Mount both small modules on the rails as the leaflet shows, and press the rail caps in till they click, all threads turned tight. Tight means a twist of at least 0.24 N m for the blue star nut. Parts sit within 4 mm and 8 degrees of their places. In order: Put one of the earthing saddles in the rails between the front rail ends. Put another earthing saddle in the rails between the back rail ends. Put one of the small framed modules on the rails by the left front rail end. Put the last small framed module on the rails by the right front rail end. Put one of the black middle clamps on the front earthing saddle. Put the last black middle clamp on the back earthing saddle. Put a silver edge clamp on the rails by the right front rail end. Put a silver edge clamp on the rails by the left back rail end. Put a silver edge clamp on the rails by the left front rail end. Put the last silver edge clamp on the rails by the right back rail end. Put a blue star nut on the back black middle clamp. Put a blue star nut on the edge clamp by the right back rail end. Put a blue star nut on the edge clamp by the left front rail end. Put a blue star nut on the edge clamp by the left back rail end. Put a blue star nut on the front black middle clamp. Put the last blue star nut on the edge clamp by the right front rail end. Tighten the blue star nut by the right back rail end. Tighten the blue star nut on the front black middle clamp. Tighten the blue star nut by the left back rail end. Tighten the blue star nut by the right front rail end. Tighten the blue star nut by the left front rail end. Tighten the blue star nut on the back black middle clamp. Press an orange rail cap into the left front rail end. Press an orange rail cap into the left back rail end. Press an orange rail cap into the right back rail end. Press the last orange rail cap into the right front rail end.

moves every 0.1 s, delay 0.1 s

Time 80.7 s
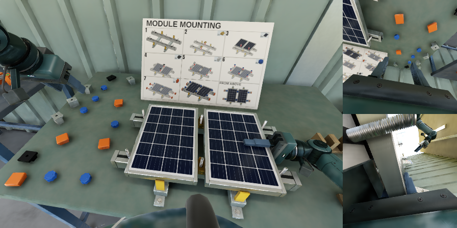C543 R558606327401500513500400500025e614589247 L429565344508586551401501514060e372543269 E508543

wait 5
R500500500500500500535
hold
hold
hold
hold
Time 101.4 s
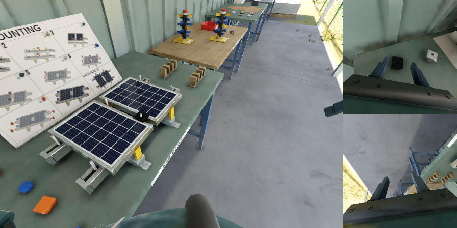C543 R602563319507585552401500513060e635545231 L289611305466566567589500545060e368551231 E508543

L493526511501492501500e502521516
L494523510501496500500e504525519
L496516506e504520515
L499508504e503512508
Le501505502
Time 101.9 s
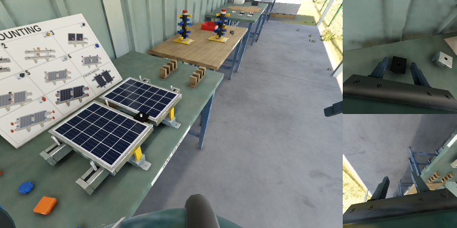C543 R602564319507585552401500513060e635545231 L286622309460566564584500554060e370561238 E508543

hold
hold
L500500500500500500460
L500500500500500500460
L500500500500500500460
L500500500500500500460
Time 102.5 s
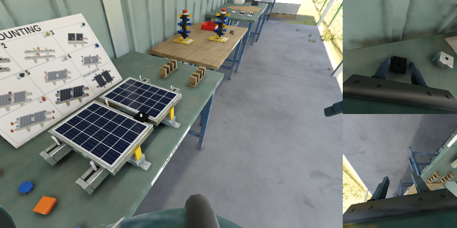C543 R602564319507585552401500513060e635545231 L286622310460566564584500554046e370562239 E508543

L500500500500500500490
L500500500500500500490
L500500500500500500490
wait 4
L506490500499500501500e499493486
L512478500499501502500e498484474
L519472502495509509500
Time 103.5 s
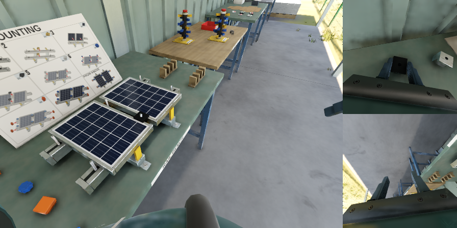C543 R602564319507585552401500513060e635545231 L287621309459566563584500554039e370561237 E508543

L523474506489518517500
L522481508485524522500
L519486508484527524500
L516491506484527525500
L515492506484527525500
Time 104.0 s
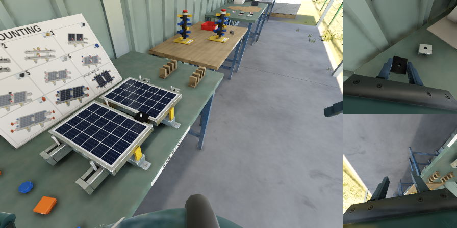C543 R602564319507585552401500513060e635545231 L297610312459566563591535522039e369550226 E508543

L514492506484527525500
L514493506483527525500
L513493506483527525500
L513493506484527525500
L513494505484527525500
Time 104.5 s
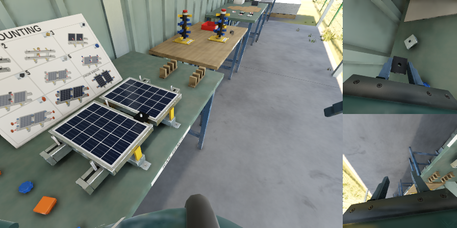C543 R602564319507585552401500513060e635545231 L305606316459566563562571466039e369546223 E508543

L512495505484527525500
L512494506484527525500
L512494506484527525500
L511494506483527526500
L511495505483527526500
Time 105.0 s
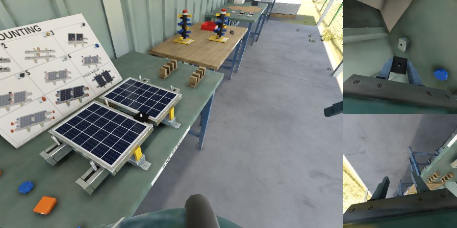C543 R602564319507585552401500513060e635545231 L311603318460566564501570429039e369542222 E508543

L512495506484527525500
L511495505484527525500
L511495505483527525500e500494501
L511495505483527526500e500494501
L510494505484527526500
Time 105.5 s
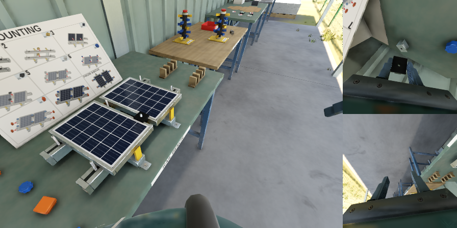C543 R602564319507585552401500513060e635545231 L317600321460566563439532428039e369537223 E508543

L511494505484527525500
L511495506484527525500
L511495506484527525500
L511495506483527526500
L511494505483526526500
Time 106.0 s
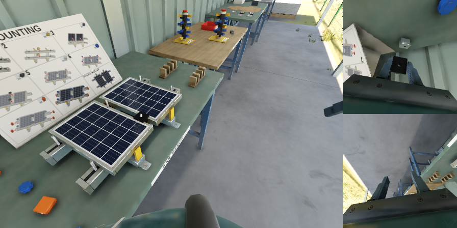C543 R602564319507585552401500513060e635545231 L323597324460566564409478465039e369531224 E508543

L511494505484527525500
L510494505484527525500
L511495506484527526500e501490505
L511494506484526526500e501491505
L512494506483526525500e502488505
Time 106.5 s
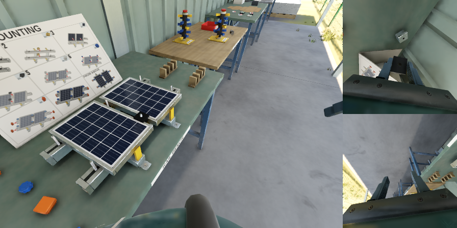C543 R602564319507585552401500513060e635545231 L329595327460566564427435520039e370525227 E508543

L511494506483527525500
L512494506483527525500
L512493506484527526500
L513493507484527526500
L513494507484527525500
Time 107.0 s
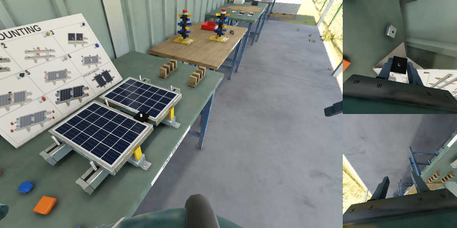C543 R602564319507585552401500513060e635545231 L335591330460566563482426565039e371517231 E508543

L513493507484527525500
L513492507484527526500
L515492507484526526500e505485511
L516492507483526525500e506484512
L516491508484526525500e509481514
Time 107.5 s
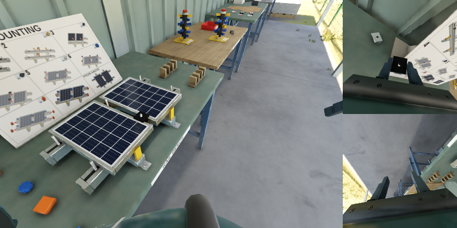C543 R602564319507585552401500513060e635545231 L342588334459565564547455576039e374509237 E508543

L516491508485525524500e511480516
L518491508488521519500e510482514
L517490508491514513500e509485511
L512493505495508507500
L505497502
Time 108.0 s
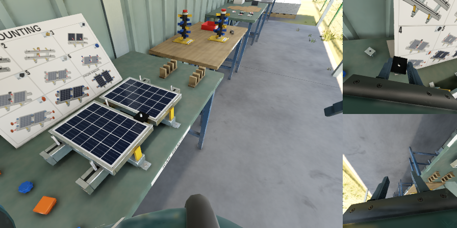C543 R602564319507585552401500513060e635545231 L351583338460566564583497556039e378500244 E508543

hold
hold
hold
B501500492
B503499476
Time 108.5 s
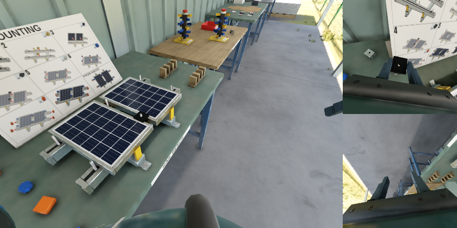C543 R602563319507585552401500513060e635545231 L352582338460566564585500553039e379499245 E508543

B505498461
B505498458
B504498469
B501499486
hold
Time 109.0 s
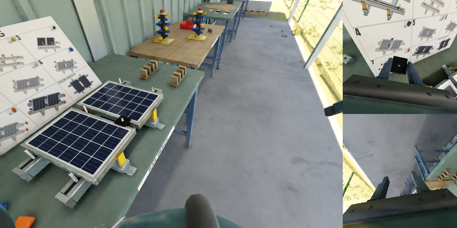C543 R602563319507585552401500513060e635545232 L352582338460566564584500554039e379499244 E508543

hold
hold
hold
hold
hold
L511502505
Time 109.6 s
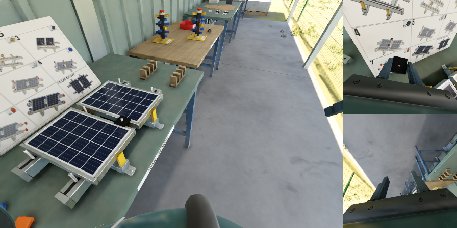C543 R602563319507585552401500513060e635545231 L352582338460566564584500553039e379499245 E508543

L523504512500499500500
L536507519499496500500
L544508522499493499500
L542507520499491499500e489529525
L535504516499490499500e488535522
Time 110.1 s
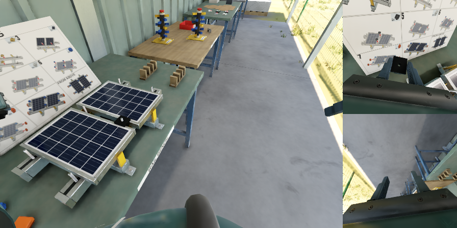C543 R602563319507585552401500513060e635545231 L366585345457567561581500558039e377504252 E508543

L530502514499490499500
L527501514500490499500
L525501513500490499500e509504534
L524500513501490500500e523480541
L527500513501491500500e530474543
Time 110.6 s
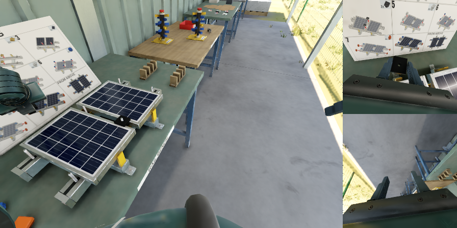C543 R602563319507585552401500513060e635545231 L381586352448569550569500572039e375517266 E508543

L532502516500489500500e536481548
L541503520500486501500
L549506523501484502500
L551508523502485502500
L542509519501489501500e543512539
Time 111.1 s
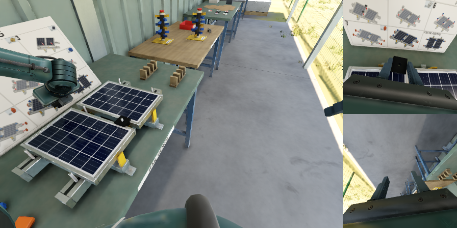C543 R602564319507585552401500513060e635545231 L400588361436567537551500586039e397507293 E508543

L530510514501494500500e526516525
L517508508501497500500e512514513
hold
L501500501
hold
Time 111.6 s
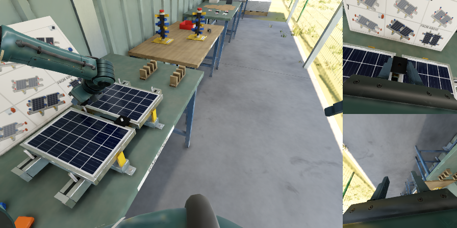C543 R602563319507585552401500513060e635545231 L414592367431566530540500592039e410513306 E508543

hold
hold
hold
L499499500
hold
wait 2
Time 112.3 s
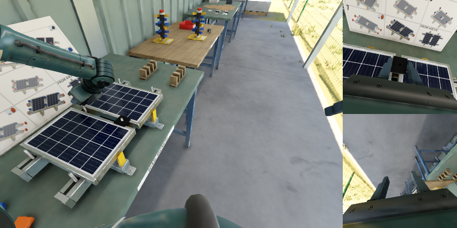C543 R602563319507585552401500513060e635545231 L414592367431566530540499592039e410513305 E508543

L500501500
L501502500
L502503500500499500500
L503503499
L502503499
L501504500
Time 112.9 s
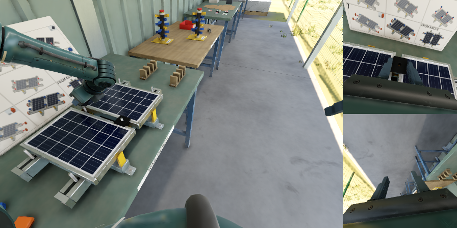C543 R602563319507585552401500513060e635545231 L415593367431566530539499592039e410513306 E508543

L500505500
L500506500
L500506500
L500507500
L500506500
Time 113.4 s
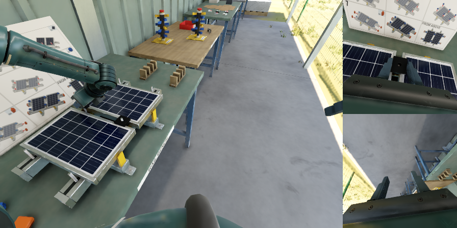C543 R602563319507585552401500513060e635545231 L415596367431566530539500592039e411515307 E508543

L500505500
L500505500
L500506500
L500506500
L500506500
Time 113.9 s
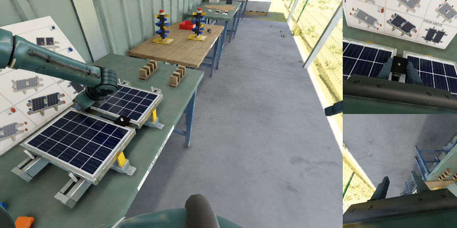C543 R602563319507585552401500513060e635545231 L415599367431566530539500592039e412516308 E508543

L501507501
L500506501
L501503501500500500500
hold
hold
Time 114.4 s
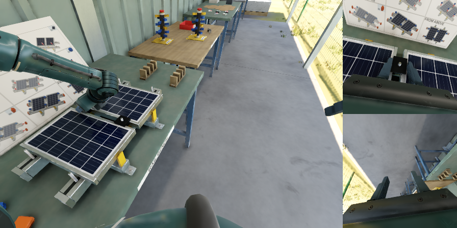C543 R602563319507585552401500513060e635545232 L415601367431566529539500592039e412518309 E508543

L500500501500500500500
hold
hold
hold
L500500500
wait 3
L500500500500500500515
L500501501
L500502501
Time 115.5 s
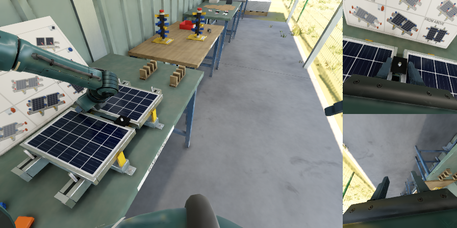C543 R602563319507585552401500513060e635545231 L415601367431566529539500592049e412517309 E508543

hold
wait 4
L501500500
hold
hold
L500499499
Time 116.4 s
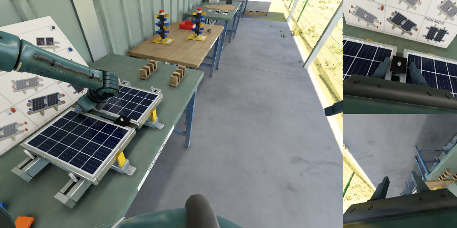C543 R602563319507585552401500513060e635545231 L415601367431566529539500592054e413518309 E508543

L501489497
L500478492500500500506
L486475480
L469480467501499499500
L456488461506495495500
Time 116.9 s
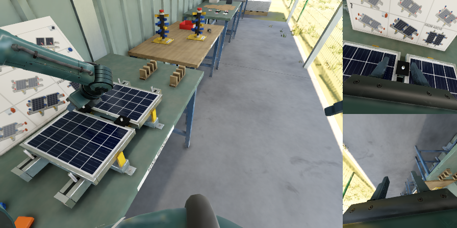C543 R602563319507585552401500513060e635545231 L411593361431566530539500592060e408513305 E508543

L452494461511490491500
L451499463515486488500e440517442
L453502466518483486500e441534435
L463503473516485488500
L475503482511489491500
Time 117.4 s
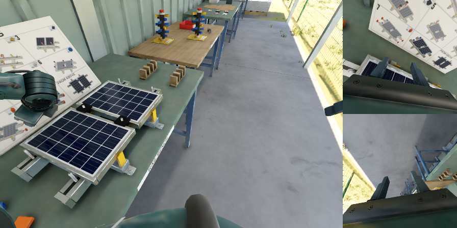C543 R602563319507585552401500513060e635545231 L387591343438571533516471594060e379517277 E508543

L481502488508491493500
L483502490507492493500
L484503489508492493500e491579463
L481503488509491492500e501581464
L471504482512485488500e510575459
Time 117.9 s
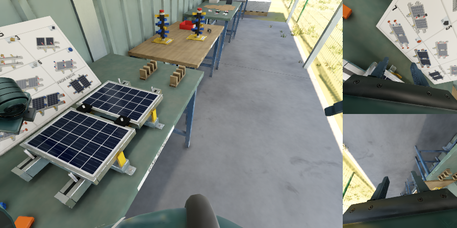C543 R602563319507585552401500513060e635545231 L378592337443574535497455589060e369546256 E508543

L463504478516481484500
L457506474518477482500
L454506474518475480500
L453507475518474479500
L454507477518474478500
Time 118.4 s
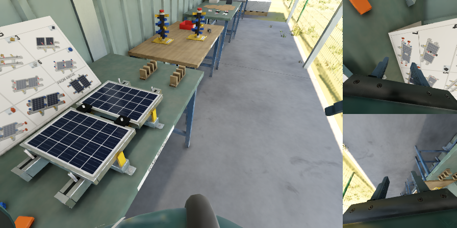C543 R602563319507585552401500513060e635545231 L357594325454580539450441563060e377579236 E508543

L453508478517473477500
L452508480516473477500
L450509481515472477500
L448509481514472477500
L445510483512473478500
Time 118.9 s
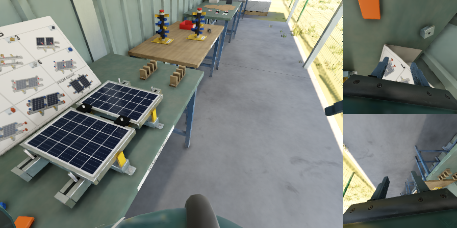C543 R602563319507585552401500513060e635545231 L331598313469584544409460511060e385590235 E508543

L443511485510475478500
L445513490508478481500
L448514494507481484500
L457514498504486489500
L468513500502492495500
